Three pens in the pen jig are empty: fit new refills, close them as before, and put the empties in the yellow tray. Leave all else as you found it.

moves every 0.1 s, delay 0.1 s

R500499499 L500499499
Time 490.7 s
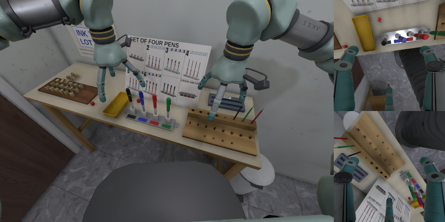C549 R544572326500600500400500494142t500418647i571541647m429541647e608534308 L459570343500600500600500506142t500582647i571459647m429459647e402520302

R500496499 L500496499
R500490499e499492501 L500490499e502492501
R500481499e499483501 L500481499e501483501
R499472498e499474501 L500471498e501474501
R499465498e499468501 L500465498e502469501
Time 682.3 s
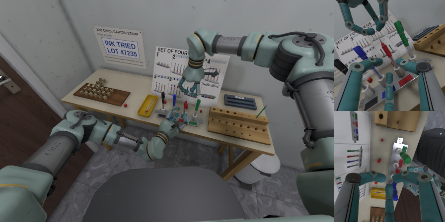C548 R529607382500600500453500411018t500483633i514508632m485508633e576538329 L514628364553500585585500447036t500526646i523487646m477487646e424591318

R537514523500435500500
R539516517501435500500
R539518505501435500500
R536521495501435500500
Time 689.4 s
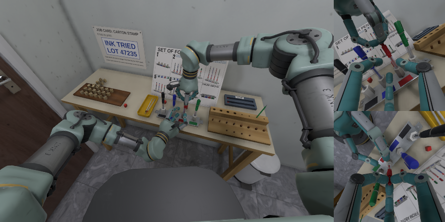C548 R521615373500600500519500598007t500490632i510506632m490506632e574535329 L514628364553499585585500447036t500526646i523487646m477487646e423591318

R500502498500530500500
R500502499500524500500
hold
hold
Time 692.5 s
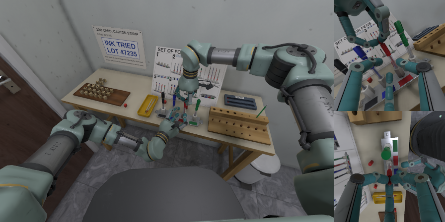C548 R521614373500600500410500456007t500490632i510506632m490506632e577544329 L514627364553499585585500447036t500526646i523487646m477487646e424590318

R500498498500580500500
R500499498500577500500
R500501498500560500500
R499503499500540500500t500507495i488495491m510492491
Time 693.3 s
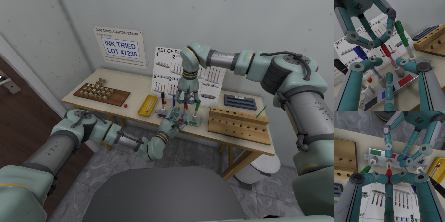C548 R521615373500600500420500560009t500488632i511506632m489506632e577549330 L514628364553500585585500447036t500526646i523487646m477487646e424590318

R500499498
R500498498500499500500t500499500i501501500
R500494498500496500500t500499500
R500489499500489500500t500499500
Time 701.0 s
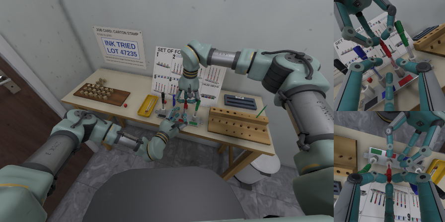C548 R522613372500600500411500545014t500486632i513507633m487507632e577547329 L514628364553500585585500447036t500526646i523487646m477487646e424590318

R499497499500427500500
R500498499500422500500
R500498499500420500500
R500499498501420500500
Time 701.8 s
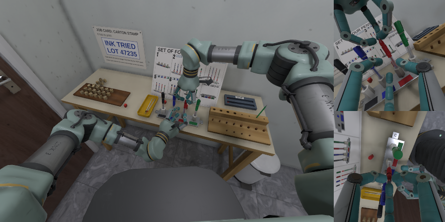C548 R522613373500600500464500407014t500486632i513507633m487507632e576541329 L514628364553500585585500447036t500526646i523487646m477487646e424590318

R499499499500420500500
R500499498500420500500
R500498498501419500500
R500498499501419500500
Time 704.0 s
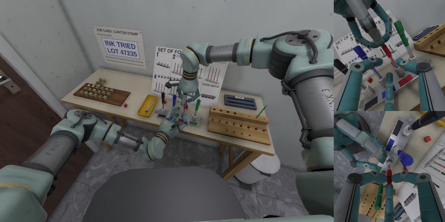C548 R521616373500600500536500593013t500486632i513507633m487507632e573536329 L514628364553500585585500447036t500526646i523487646m477487646e424590318

Rm504498500
Rt500501499i497498498m503498498
Rt500505495i491495492m509495492
Rt500509492i486492487m514492487
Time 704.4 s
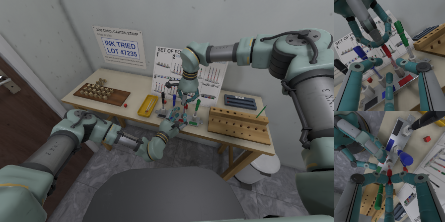C548 R521616373500600500536500593008t500489633i510506633m489506633e573536329 L514628364553500585585500447036t500526646i523487646m477487646e424590318

R500497499500504500500t500510492i485492487m515492487
R500494499500511500500t500510493m515492488
R500493499500527500500
R500494499500548500500
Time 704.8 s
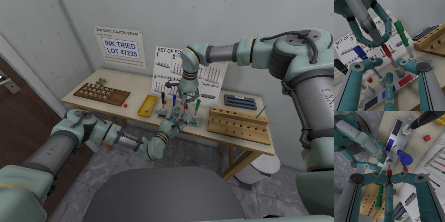C548 R522615373500600500542500591007t500489632i510506632m489506632e574535329 L514628364553500585585500447036t500526646i523487646m477487646e424590318

R499496498500565500500
R499498498500575500500
R499498498500578500500
R500498498500580500500
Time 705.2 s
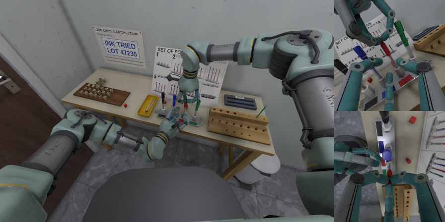C548 R521614373500600500589500545007t500489632i510506632m489506632e574536329 L514628364553500585585500447036t500526646i523487646m477487646e424590318

R500498499501580500500
R500498498500581500500
R499498498500580500500
R500498498500581500500
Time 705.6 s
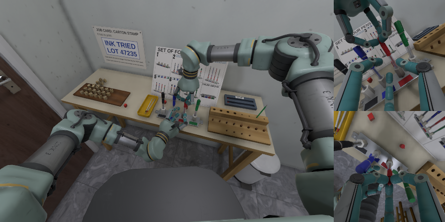C548 R521614373500600500592500462007t500489632i510506632m489506632e575538329 L514628364553500585585500447036t500526646i523487646m477487646e424590318

R500498499500581500500
R500498499500581500500
R499498499500581500500
R499498499500580500500
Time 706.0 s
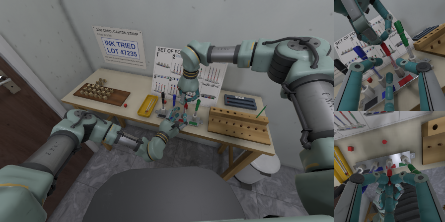C548 R522614373500600500530500405007t500489632i510506632m489506632e576540329 L514628364553500585585500447036t500526646i523487646m477487646e424590318

R499499498500580500500
R500499498500581500500
R500499498500581500500
R500499498500581500500
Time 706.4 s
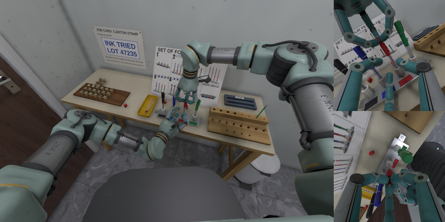C548 R521614373500600500447500415007t500489632i510506632m489506632e576543329 L514628364553500585585500447036t500526646i523487646m477487646e424590318

R499499499500580500500
R499499499500580500500
R499499499500581500500
R500499498500581500500
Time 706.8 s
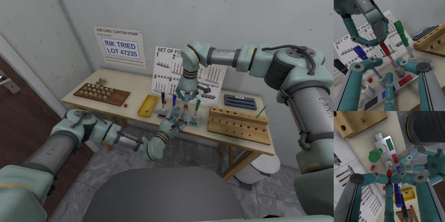C548 R521614373500600500401500486007t500489632i510506632m489506632e577546329 L514628364553500585585500447036t500526646i523487646m477487646e424590318

R500500498500570500500
R500503499500550500500
R500504499500530500500t500505497i492495494m508496494
R500504499t500500501i499500500m501500500
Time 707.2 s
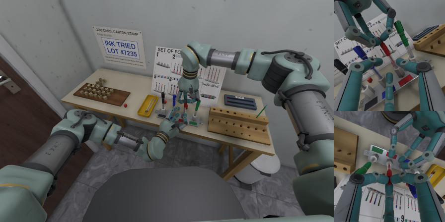C548 R522615373500600500416500554007t500489632i510506632m489506632e577549330 L514628364553500585585500447036t500526646i523487646m477487646e424590318

Rt500498500i501501500m499501500
Rt500497500i502502500m497501500
hold
hold
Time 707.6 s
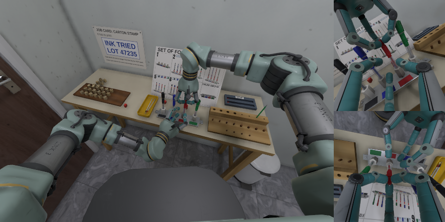C548 R522616373500600500420500560011t500487632i511507632m488507632e577550330 L514628364553500585585500447036t500526646i523487646m477487646e424590318

R499495499500498500500i501500500m500501500
R499490499500494500500t500499500i501500500
R499487499500480500500
R500489498500458500500
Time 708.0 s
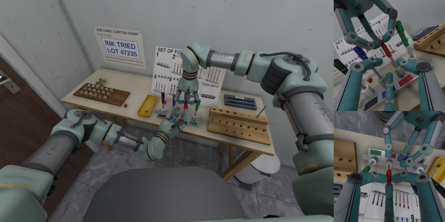C548 R521615373500600500418500558013t500486632i512507633m487507632e577548330 L514628364553500585585500447036t500526646i523487646m477487646e424590318

R500493498500439500500
R500497499500427500500
R500498499500422500500
R500498499500420500500
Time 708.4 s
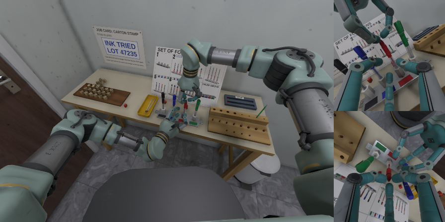C548 R522613373500600500400500499013t500485632i513507633m487507632e577545329 L514628364553500585585500447036t500526646i523487646m477487646e424590318

R500498499500419500500t500500501
R499499499500419500500
R499499498500419500500
R499499499500420500500
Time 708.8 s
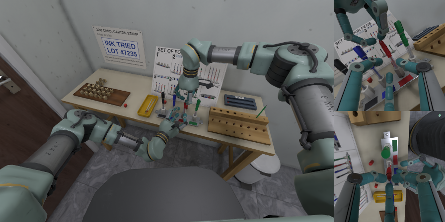C548 R521613373500600500436500423014t500485633i513507633m487508632e576542329 L514628364553500585585500447036t500526646i523487646m477487646e424590318

R500498498500420500500
R500498499500420500500
R500499498500419500500
R500499499500419500500
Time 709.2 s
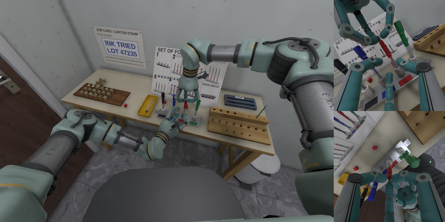C548 R521613373500600500517500401014t500485633i513507633m487508632e575539329 L514628364553500585585500447036t500526646i523487646m477487646e424590318

R500498499501419500500
R500498499500419500500
R500499498500419500500
R500499498500419500500
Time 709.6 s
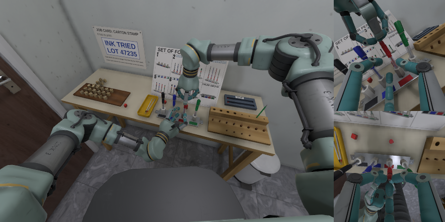C548 R521613373500600500587500450014t500485633i513507633m487508632e575537329 L514628364553500585585500447036t500526646i523487646m477487646e424590318

R500498499500420500500
R500498499500420500500
R499498499500420500500
R500499498500419500500
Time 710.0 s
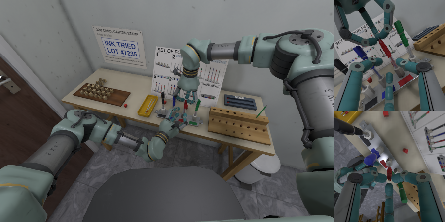C548 R522613373500600500594500534014t500485633i513507633m487508632e574535329 L514628364553500585585500447036t500526646i523487646m477487646e424590318

R500502499500428500500
R500508499500444500500
R500510499500463500500
R500508498500480500500
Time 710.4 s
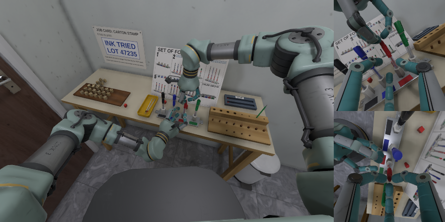C548 R522614373500600500547500588014t500485633i513507633m487507632e574535329 L514628364553500585585500447036t500526646i523487646m477487646e424590318

hold
hold
hold
hold
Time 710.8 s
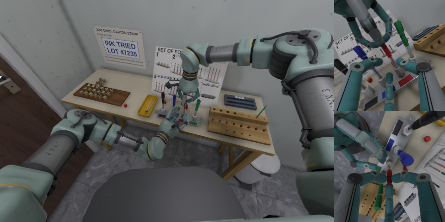C548 R522616372500600500536500593014t500485633i513507633m487507632e574536329 L514628364553500585585500447036t500526646i523487646m477487646e424590318

Rt500504500i496498500m503498500
Rt500505500m504498500
Rt500505500i496498500m504498500
Rt500503498i496498497m504498497
Rt500509493i487493489m512493490
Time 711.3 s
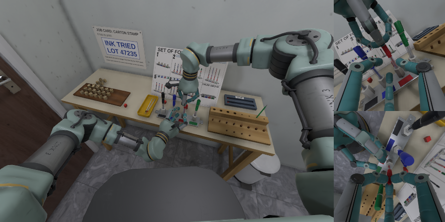C548 R522616372500600500536500593008t500489634i511506633m489507633e574536329 L514628364553500585585500447036t500526646i523487646m477487646e424590318

Rt500514488i480489481m519489482
R499498499500501500500t500516487i479488479m521488480
R499496499500508500500
R499493499500518500500t500515487
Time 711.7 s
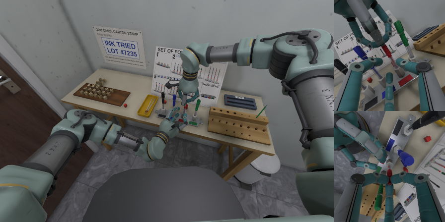C548 R522616372500600500537500593006t500490632i510506632m490506632e573536329 L514628364553500585585500447036t500526646i523487646m477487646e424590318

R500493499500538500500
R500494499500556500500
R500496499500570500500
R500498499500577500500
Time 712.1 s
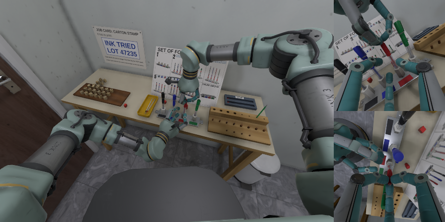C548 R521615373500600500571500571006t500490632i510506632m490506632e574536329 L514628364553500585585500447036t500526646i523487646m477487646e424590318

R500498499500579500500
R500498498500580500500
R500498498500580500500
R499498498500581500500
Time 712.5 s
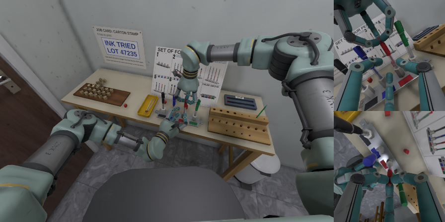C548 R522614373500600500600500494006t500490632i510506632m490506632e575537329 L514628364553500585585500447036t500526646i523487646m477487646e424590318

R499498498500581499500
R499499498500581499500
R500499499500580500500
R500499499500580500500
